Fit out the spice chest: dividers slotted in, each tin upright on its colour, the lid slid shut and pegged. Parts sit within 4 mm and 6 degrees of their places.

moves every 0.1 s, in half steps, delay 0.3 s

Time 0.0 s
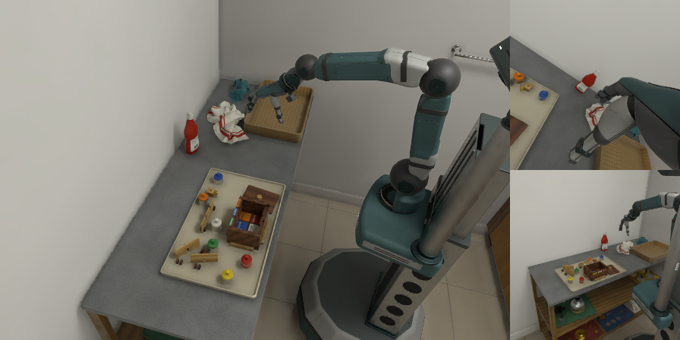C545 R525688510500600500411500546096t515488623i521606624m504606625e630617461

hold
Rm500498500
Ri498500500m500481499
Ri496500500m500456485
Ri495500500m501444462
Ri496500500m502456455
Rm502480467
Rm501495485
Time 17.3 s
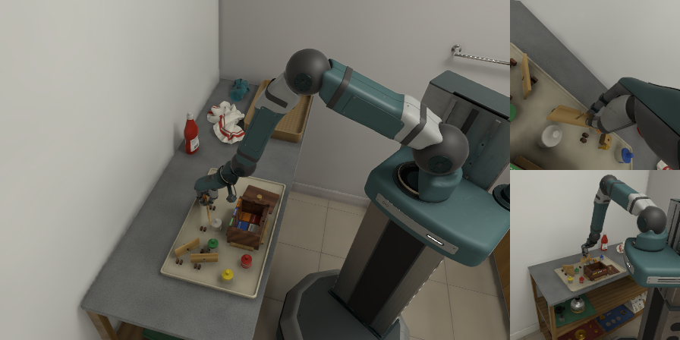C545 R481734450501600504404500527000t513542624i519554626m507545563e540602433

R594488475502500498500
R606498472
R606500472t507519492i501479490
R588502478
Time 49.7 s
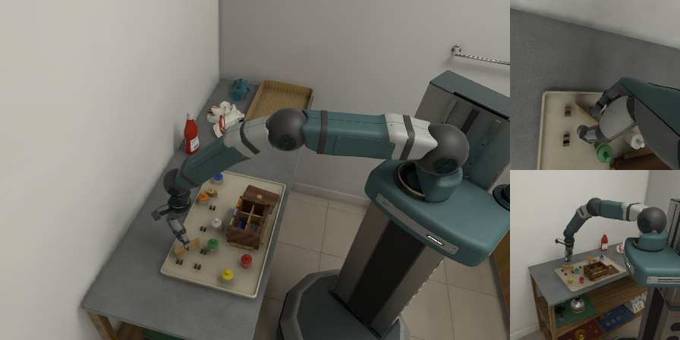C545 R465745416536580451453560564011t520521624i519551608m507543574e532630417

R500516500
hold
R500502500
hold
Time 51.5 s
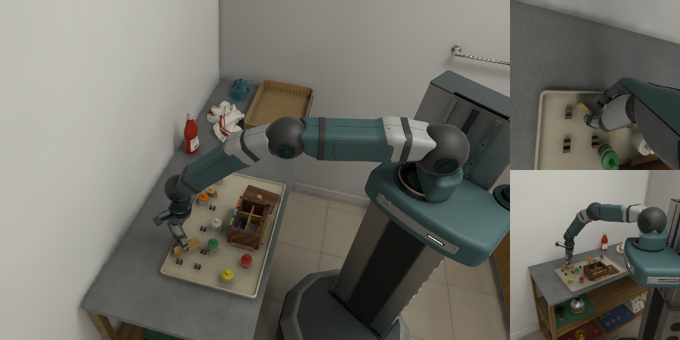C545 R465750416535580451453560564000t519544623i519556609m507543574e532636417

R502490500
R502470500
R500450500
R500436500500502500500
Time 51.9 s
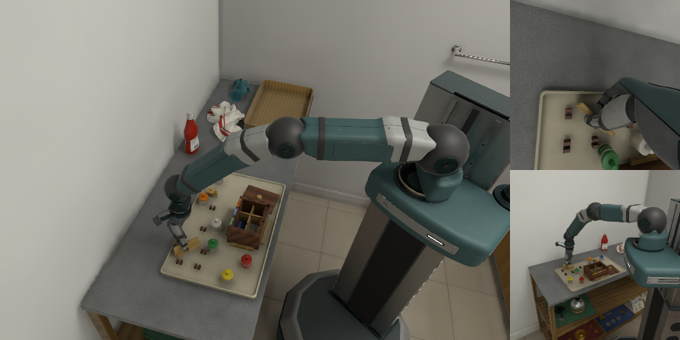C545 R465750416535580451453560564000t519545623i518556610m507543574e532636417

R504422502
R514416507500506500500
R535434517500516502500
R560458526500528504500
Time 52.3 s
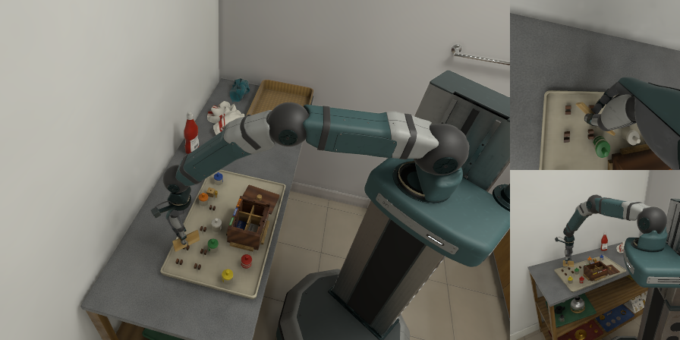C545 R465739416535580451453560565000t519546623i518558610m507543574e532626417

R589480541500542506500
R611492548499552508500
R626498553499558508500
R628500553499560508500
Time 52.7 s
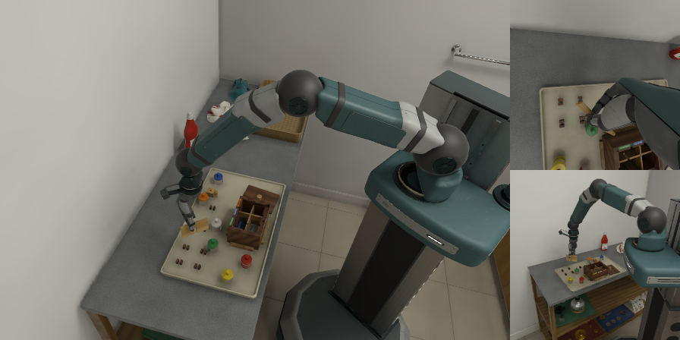C545 R474727420525581447462559571000t519546623i518558610m507543574e535607419

R623502549497560508500
R607502542497552508500
R582504532498540506500
R555506522498526502500
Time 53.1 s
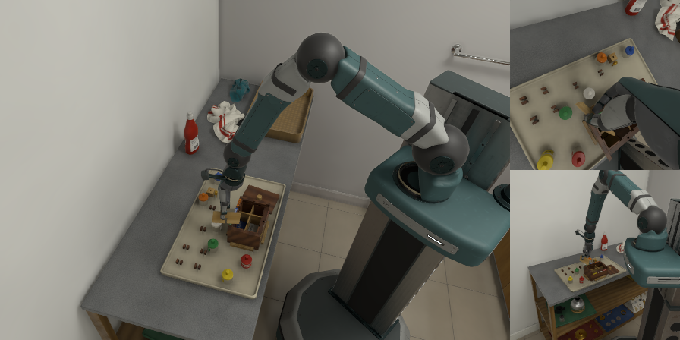C545 R498727431495581442491557581000t519546623i518558610m507543574e544590426

R529510510498514500500
R512512505
R502510502500500500500
hold
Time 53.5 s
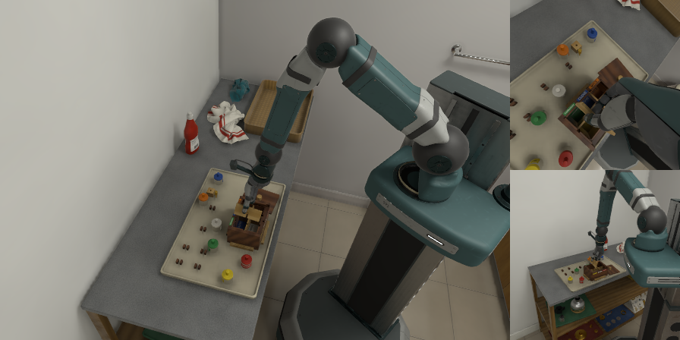C545 R513727437477580445510558581000t519546623i518558610m507543574e549584432

hold
hold
R500504500
R498508498500498500500
R498512498502496502500
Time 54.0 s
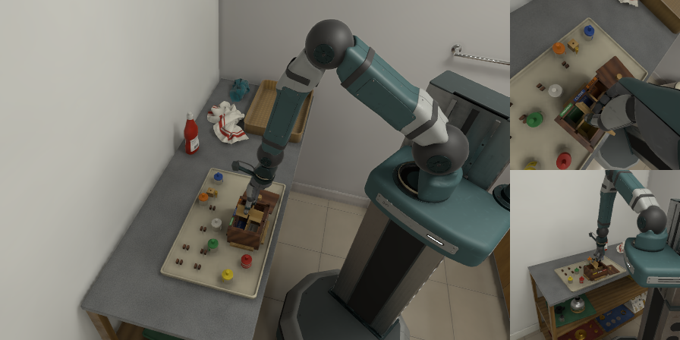C545 R513729437476580445511558581000t519546623i518558610m507543574e549586433

R498516498
R500516498
R500514498500498500500
R500512498500498498500
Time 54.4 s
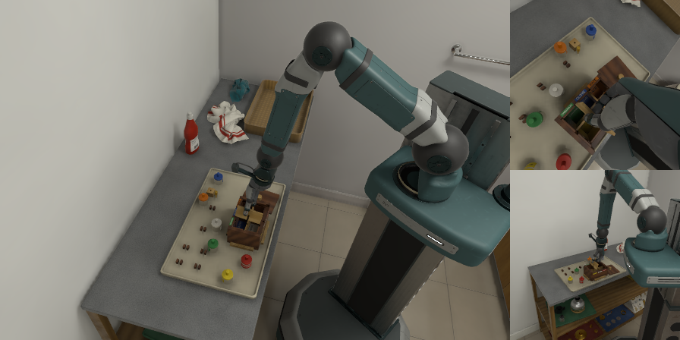C545 R513731437476580445509558581000t519546623i518558610m507543574e548587433

R498510498498500496500
R496510496496500494500
R494512494497498492500
R496512494495498488500t508520489
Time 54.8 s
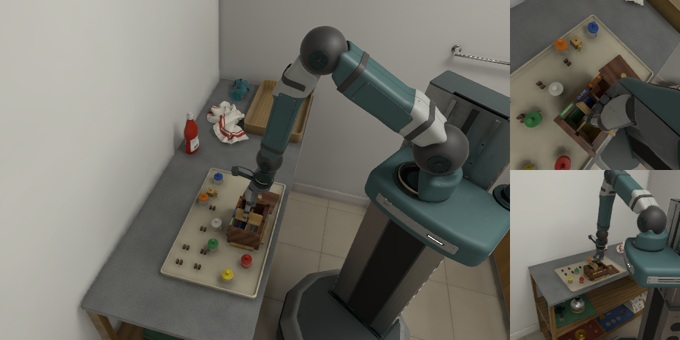C545 R513733437477580445508558581000t519546623i518557610m507543574e546589434

R496514494495498488500t511519490
R496514496497498490500t512519490
R494514498497500492500
R494512498
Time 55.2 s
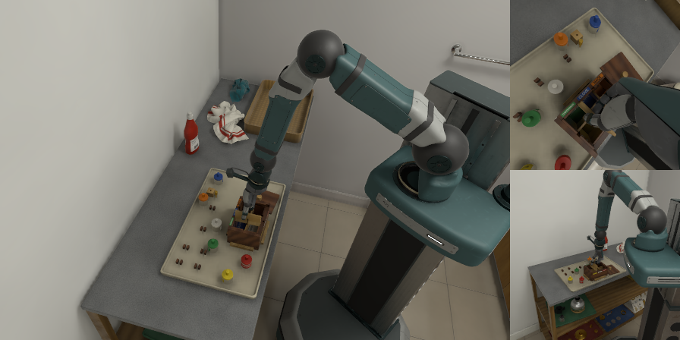C545 R512735436483580443512559580000t521546623i518558610m507543574e545592434

hold
hold
hold
Rt500478504i500499500
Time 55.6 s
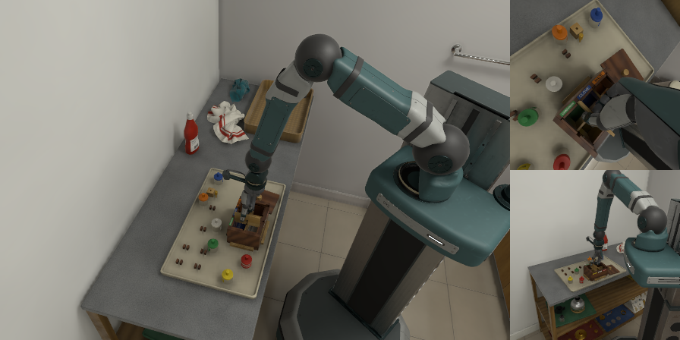C545 R512737436487580441515560579000t525545623i518557609m507543574e544594434

Rt506477503
Rt510475502
Rt503478500i500501500
Rt496479499
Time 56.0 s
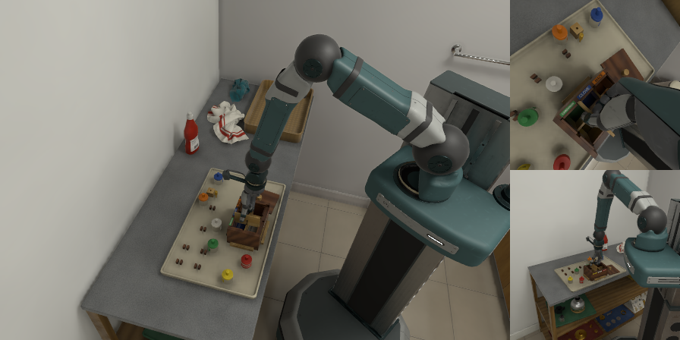C545 R512737436487580441515560579000t526540624i518556609m507543574e544594434

Rt492487500
Rt494494500
hold
hold
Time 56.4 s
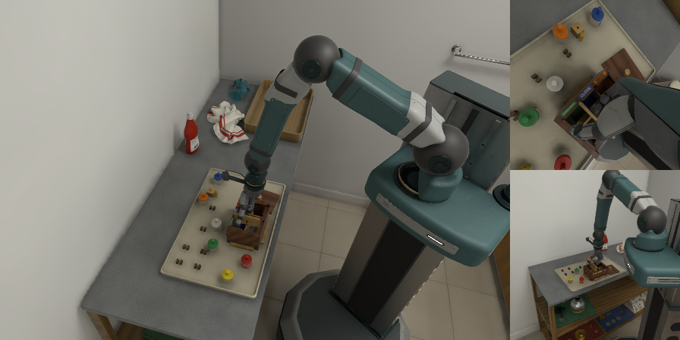C545 R512738436487580441515560579024t529511625i518557609m507543574e544594433

R500498504t493498498i500499499
R500494506t491499494
R502478504t492500492
R502464502t496501492
R502464500502494502500t498503492
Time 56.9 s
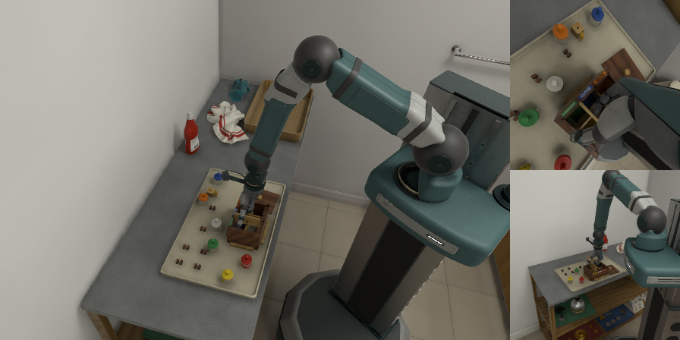C545 R512737436487580441515560579027t523508625i518557609m507543574e544594434

R502474500504486506500t499505491
R500488500507468515500t500506491
R500498498513452521500t501506493
R502500498520438528500t501505496
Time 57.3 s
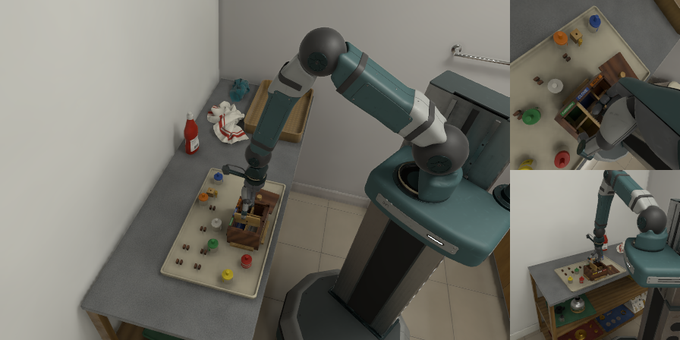C545 R512732437487580441513560579026t516509616i518556608m507543574e546589433

R504500496528428530500t501504498
R504500496534424531500t501505499
R502500496540424529500t501505500
R502500494546426527500t500504500
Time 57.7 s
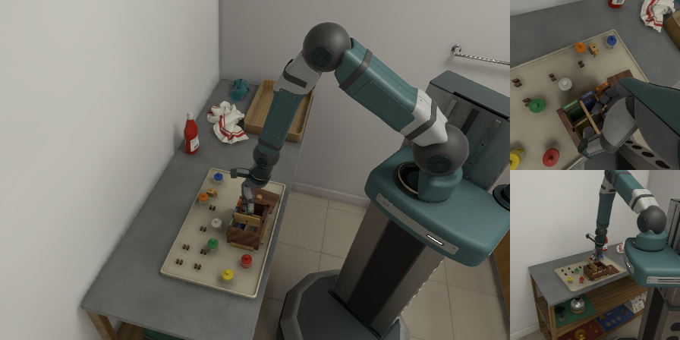C545 R512730437494584446479552583018t516517607i518556608m507543574e548587433

R503500492548428526500t500505500
R502500494549438522500t500505500
R502500494545448519500t501505500
R500500496533464512500t501505500
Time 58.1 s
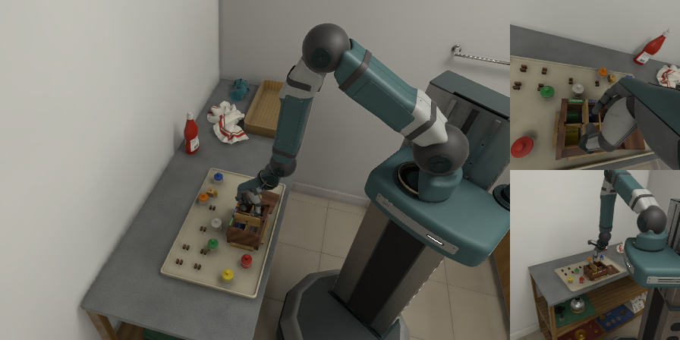C545 R513731437499595470428520567013t517522606i518556608m507543574e547588433

R500500496522478508500t501505500
R500500498510490505500t500505500
Rt500505500
R500502500500500500500t500505500
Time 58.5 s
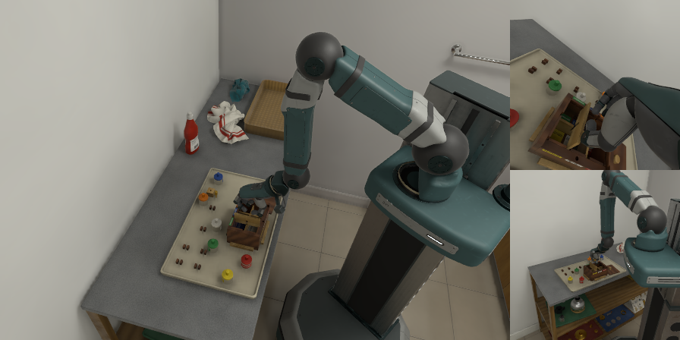C545 R513731437492600499407493536007t518528607i518556608m507543574e544592431

Rt500505500
Rt500502498i501496498
R500508500t500503500i501494500
R500518500t500503500i501495500
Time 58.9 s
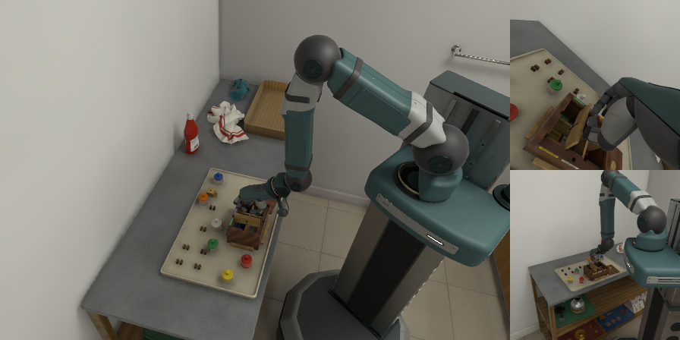C545 R513731437490599503406489531001t518534607i518556608m507543574e543593431

R500522500
R500518500t500504500
R502518500t500504500
R502520500t500504500
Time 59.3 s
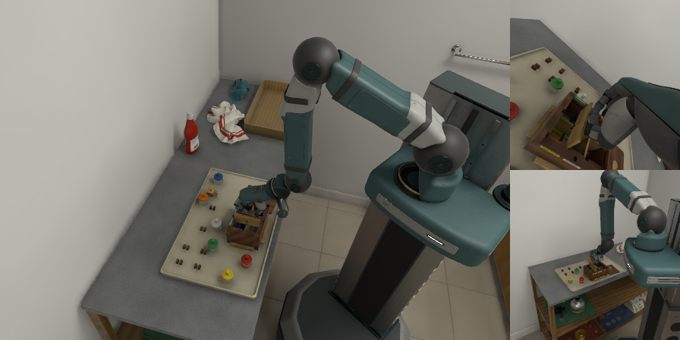C545 R513733437490599503406490532000t518538606i519552608m507543574e543595432

R500522500t501503498i501495497
R500524500t502510494i502489493m500500497
R500524500t503516489i503483488
R500526500t503517489i503484488m500500497
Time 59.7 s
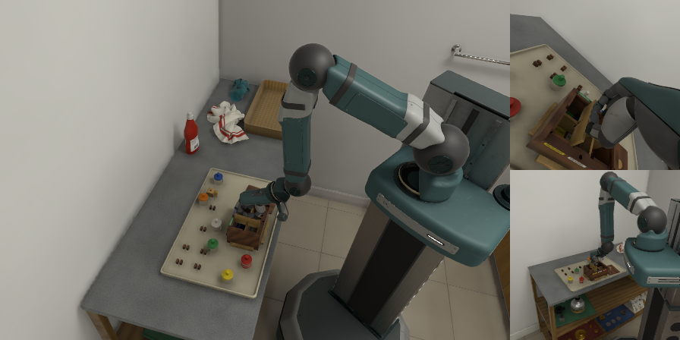C545 R514736437490599503406489532000t517541606i520552608m507543574e541599432

R500530500m500500497
R500532500m500500497
R500530500m500500497
R500526500m500500497
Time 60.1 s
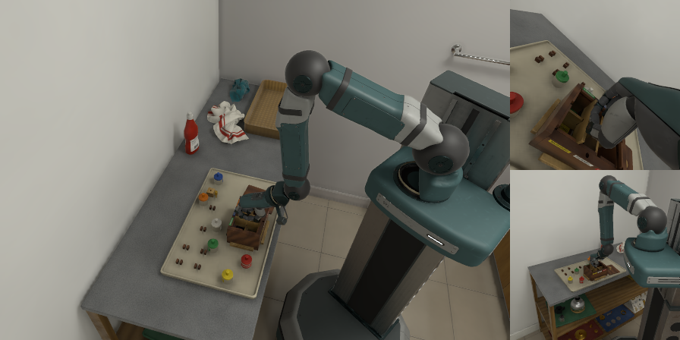C545 R514740437490599503406489532000t517541606i520550607m507544571e540603433

R500520500m500500497
R502514500m500500497
Rm500500497
R502512500t503515490i503486490m500500497
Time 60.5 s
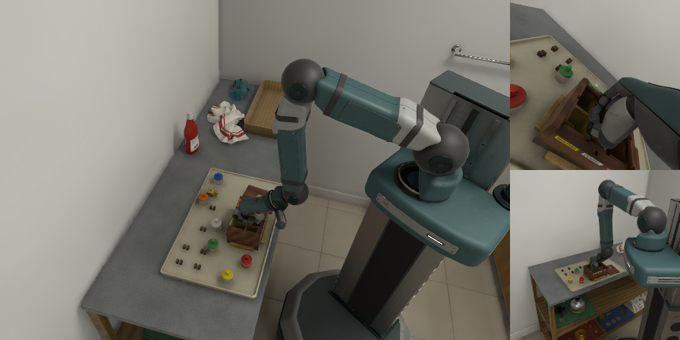C545 R513746437490599503406490532000t517541606i520550607m507544568e538609433

Rt502510493i502490493m500500497
Rt501506496i501494496m500500497
R502510500500500498500t501501499i501498499m500501497
R502498500500500496500t500499500i500500501m500502499
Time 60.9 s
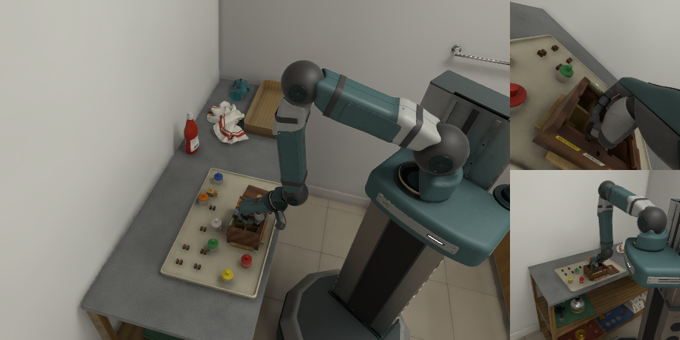C545 R513746437490599503406489532000t517541605i520550607m507544564e538609433

R502482500498500494500t500498500i500501501m500501502
R500456500497500492500m500500505
R498436502497500488500m500499505
R498442502497500488500t501507496i501494496m500499504
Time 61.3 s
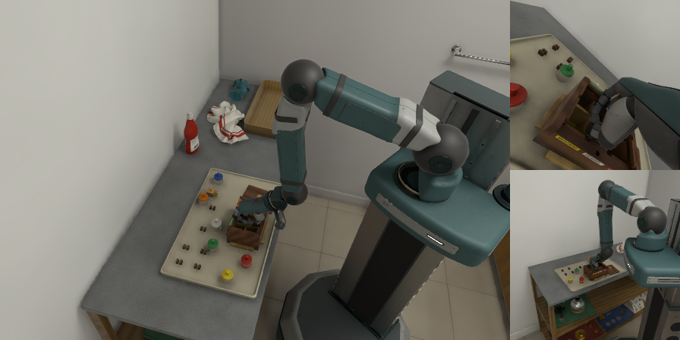C545 R514746437492600503405491531000t517539605i520551607m507545561e538608433

R498460500497500492500t503514492i503488491
R498480500t503516490i503485489m500500499
Rt502512493i502489492m500500497
Rt502507496i502493496
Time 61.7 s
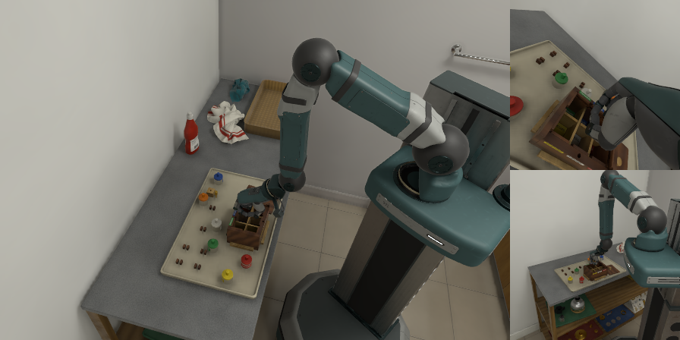C545 R514734437499600500405499532000t517540604i520551606m507544566e543595432

Rt501502499i501498499m500500497
Rt501500500i501500500
Rt500496505i499506507
Rt500485514i496523518m500500503
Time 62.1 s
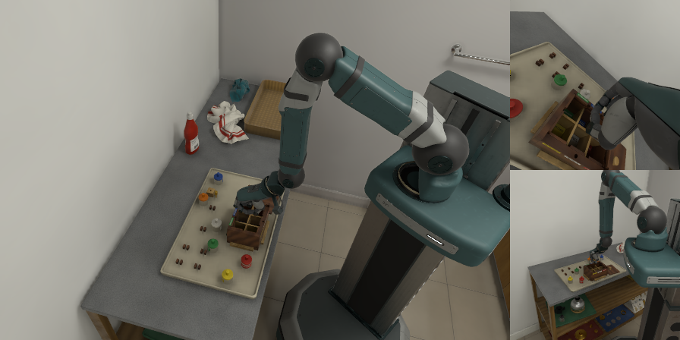C545 R513733437500600500405500532000t517541604i519550606m507544564e544592431

Rt498462520i496544519m499499506
Rt498455515i497547510m499500508
Rt498464506m499501507
Rt499479498i500516496m500500506
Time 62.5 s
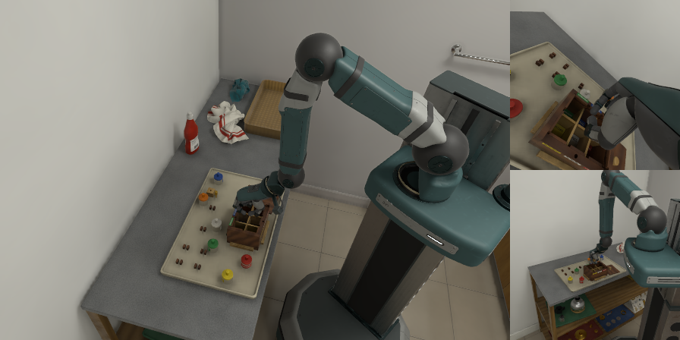C545 R513733437500600500405500532007t517532613i517564620m507544564e544592431

Rt500490498i500506498m500500504
hold
Rt500509501i500495502
R500496500t500512502i500489502
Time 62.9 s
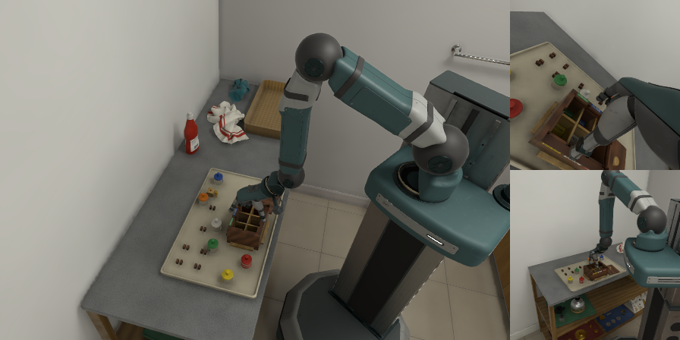C545 R513733437500600500405500532069t515490624i516605624m506544573e544592431

R498494498t500514501
R494494496496506504500t500512500i500487500
R488498493491512507500t500511500i500489500
R479500488485520513500t500513500i500489500
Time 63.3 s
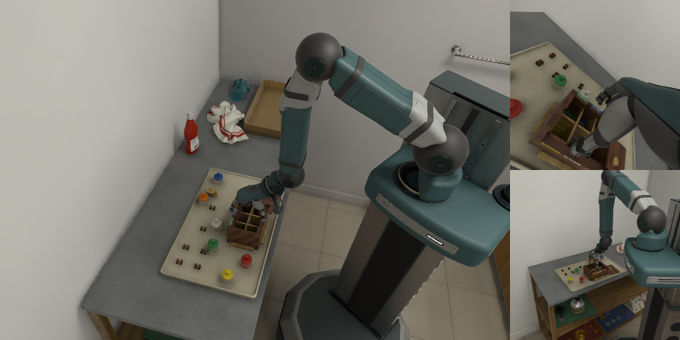C545 R513732437500600500405500532059t515497625i516598626m506544574e544592431

R469500482479526518500t500514500i500488500
R464500477474530522500t500512500i500489500
R464502477472532524500t500510500i500489500
R464504477470532524500t500508500i500488500
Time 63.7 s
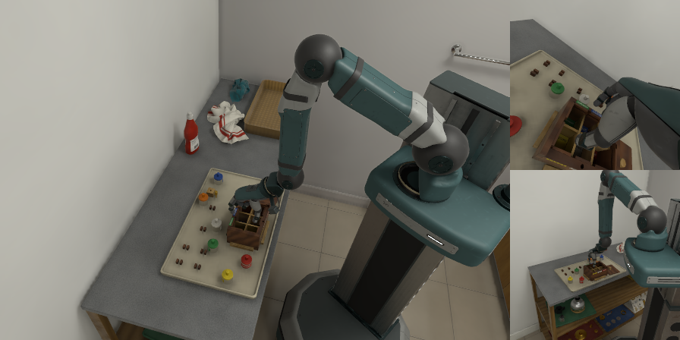C545 R510732435493599492409497542039t515511625i516585626m506544574e543592430

R460502477468530524500t500508500i500489500
R460504475466530524500t500502500i500494500
R462504475466528524500t500503500i499496500
R466504477466526522500t500502499i500496499
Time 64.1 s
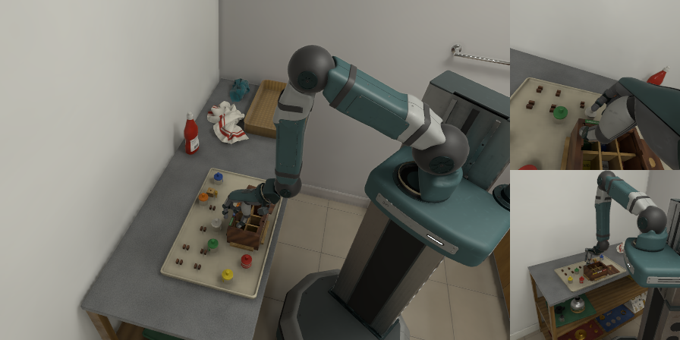C545 R501732430473593476422494562020t515523625i516571626m506544574e540597428

R467504480468522520500t501511498i501488497m500500498
R475510484475516516500t500504499i500495499m500499500
R483514489483510511500t500509498i501491498m500500498
R492526495492506505500t499497501i499507501m500500501
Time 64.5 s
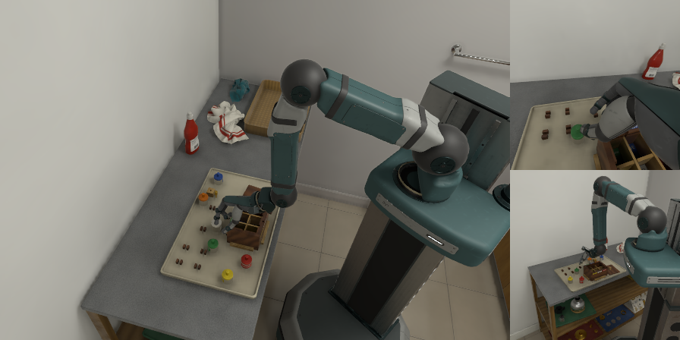C545 R492732424453580462437500577012t515527624i516565625m506544574e537604424

R496534498
R500526500
hold
hold
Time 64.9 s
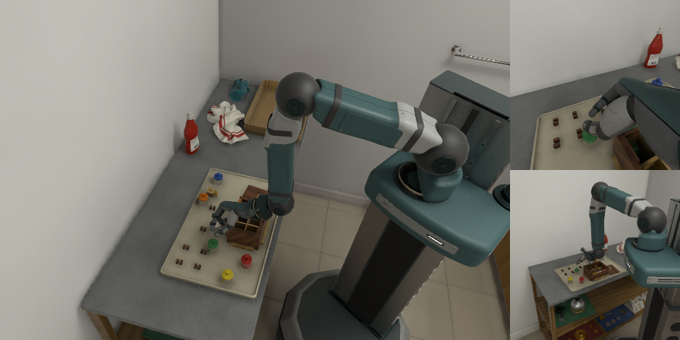C545 R489736422445572457442504582004t515532623i516560624m506544573e535610423

R500500500t500499500
R500502500
R498510498
R496518498
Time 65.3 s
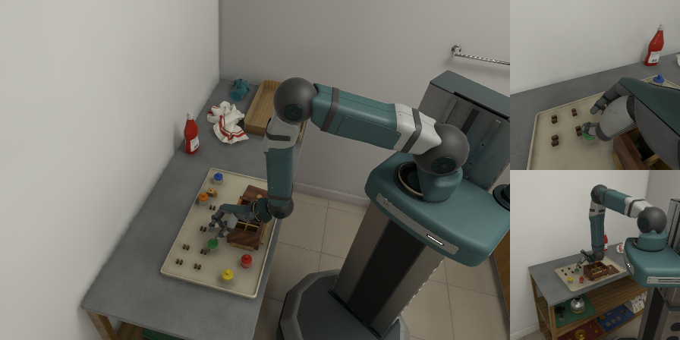C545 R489738422445572458442504582010t515529624i515565625m506544574e534614423

R496528498500500500500
R498530498
R498526500
R500516500
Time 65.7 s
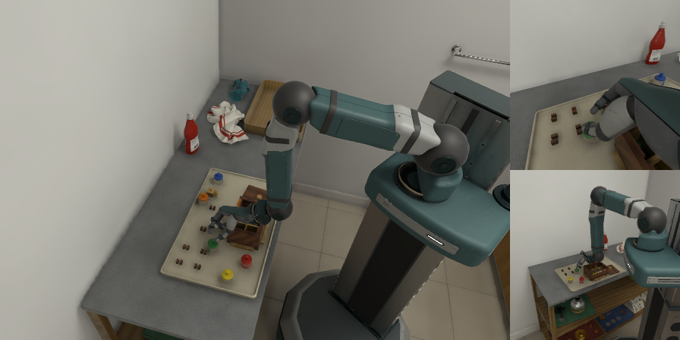C545 R488741422445572457442504581011t515529624i515565625m506544574e534616423

R500508500
hold
hold
hold
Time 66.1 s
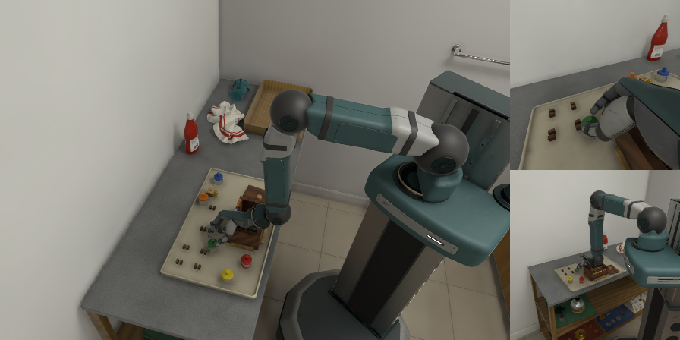C545 R488746421445572457442504581011t515529624i515565625m506544574e533621422

Rt500505500i500497500
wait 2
Rt500504500i500497500
Rt500504500i500497500
Rt500504500i500497500
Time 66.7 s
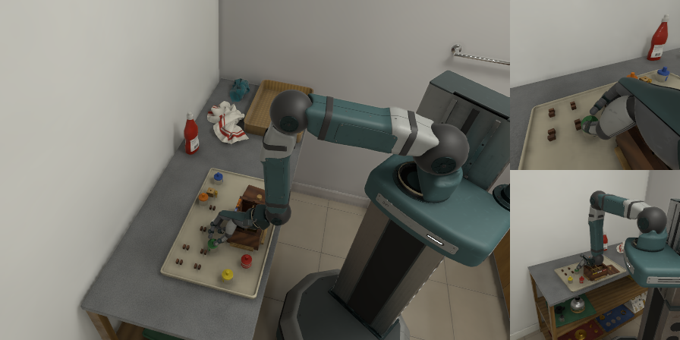C545 R488746421445572457442504581006t515532624i516563625m506544574e533621422

Rt500504500i500496500
Rt500504500
Rt500502500i500499500
Rt501506498i501495498m500500499
Rt501510496i502491496m500500497
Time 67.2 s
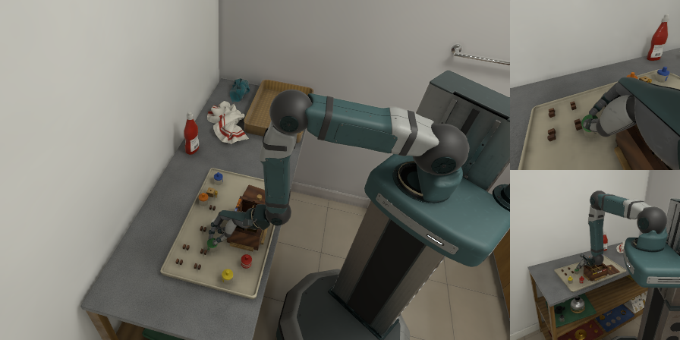C545 R488746421445572457442504581001t515536624i516560625m506544574e533621422

R500500500t501511495i502490496
Rt501511496i502489497m500500497
Rm500500497
Rm500500497
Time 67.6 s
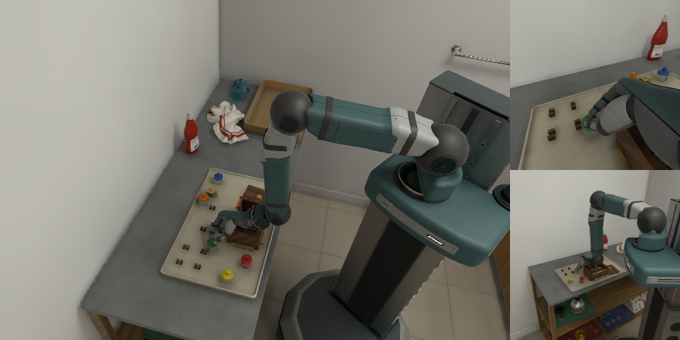C545 R488746421445572457442504581000t515538624i516559625m506544572e533621422

Rm500500497
hold
Ri501490496m500500497
R500494500
R500484500
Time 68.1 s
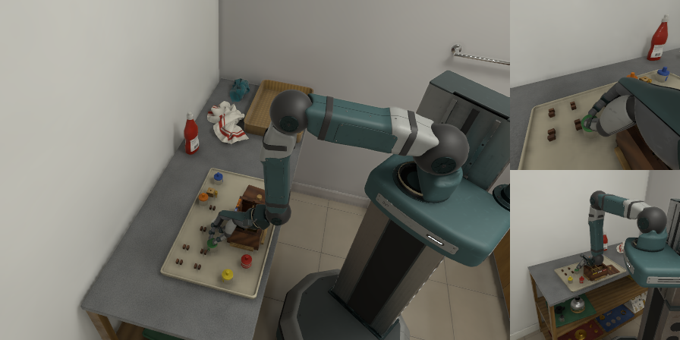C545 R488746421445572457442504581000t515538624i517558625m506544568e533621423

R500470500m500500497
R502456500
R502440500
R504424502
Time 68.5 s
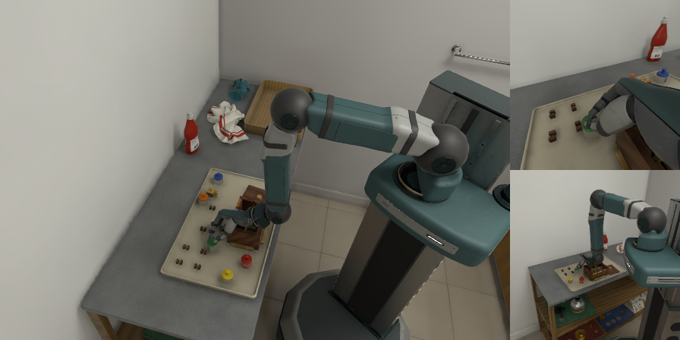C545 R488744422445572457442504581000t515538624i516558625m506544566e533620423

R517424509500504500500m500501499
R541442521500508500500
R562466533500512502500
R577486542500514502500
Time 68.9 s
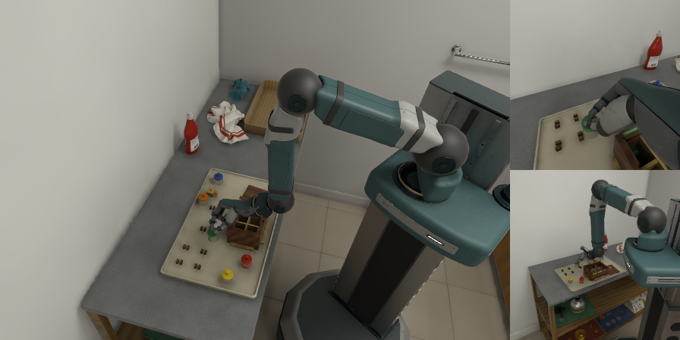C545 R489730422445572458442504582000t515538624i516558625m506544563e535608422

R575496542500514500500
R558502532500512500500
R535506521500508500500
R515508509
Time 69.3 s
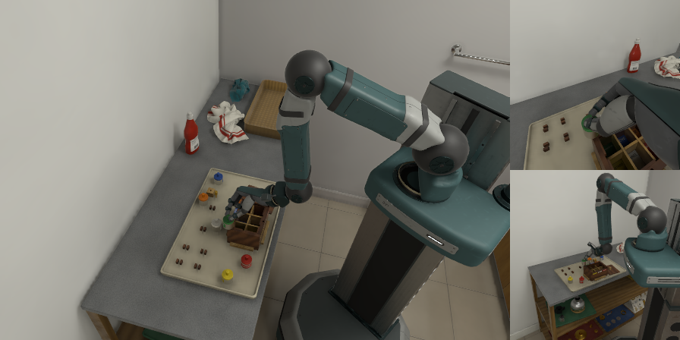C545 R502724430441571463450504586000t515538624i516558625m506545563e539600428

R504506502
R500504500
hold
hold
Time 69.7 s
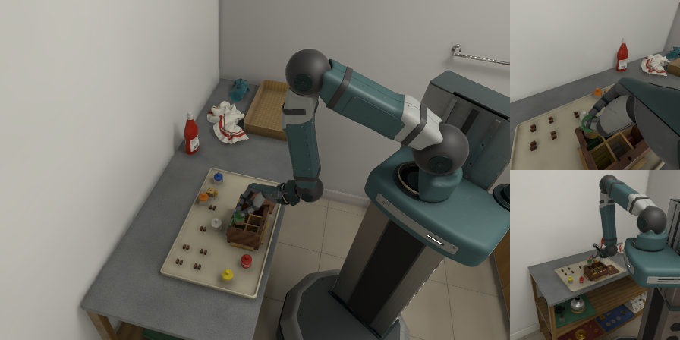C545 R508725433439571465454504589000t515538624i516558625m506545563e540602433

hold
R502502498
R504508498
R504522496
R504536498
R502552498
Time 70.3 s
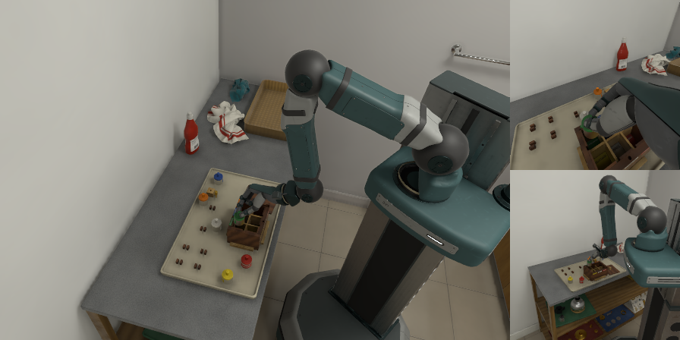C545 R509725433439571465454504589000t515538624i516558625m506545563e540603433

R500560500
R500554500
R500540500
R502526500
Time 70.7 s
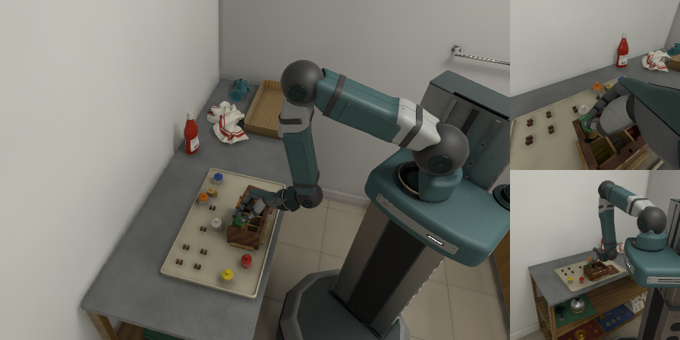C545 R509733433439571465454504589000t515538624i516558625m506545563e538610433

R502514502
R500506502
hold
hold
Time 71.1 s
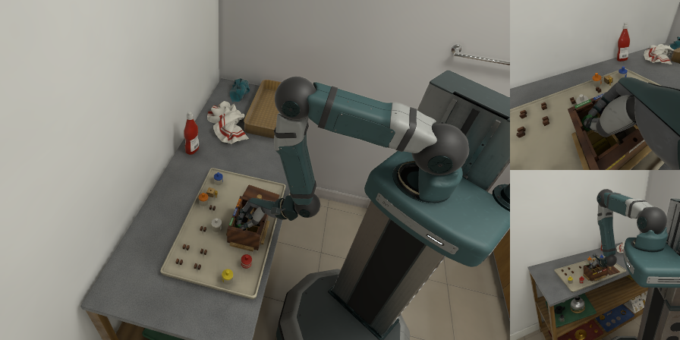C545 R509742433439571465454504588000t515538624i516558625m506545563e536620434

hold
Rt501505498i501495498
Rt499500500i500499500
Rt500498500i500502500
Rt500498500i500503500
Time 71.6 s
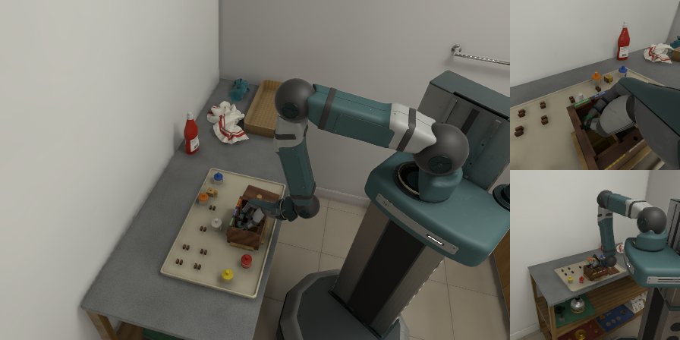C545 R509743433439571465454504589000t515538624i516558625m506545563e536621434

hold
hold
Rt500498500i499499500m500500502
Rt500497500i499500500
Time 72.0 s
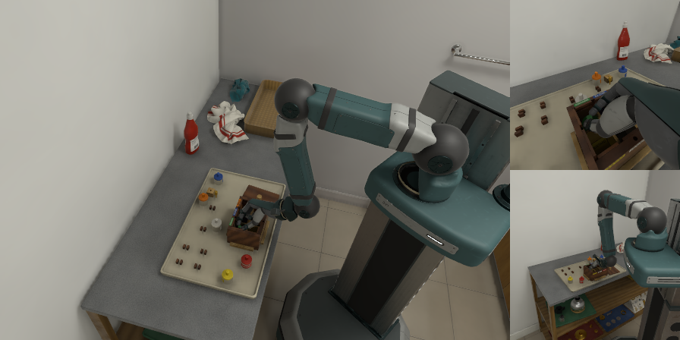C545 R509743433439571465454504589003t515535624i516561625m506545563e536621434

Rm500499507
hold
Rt500497501
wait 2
R506484500
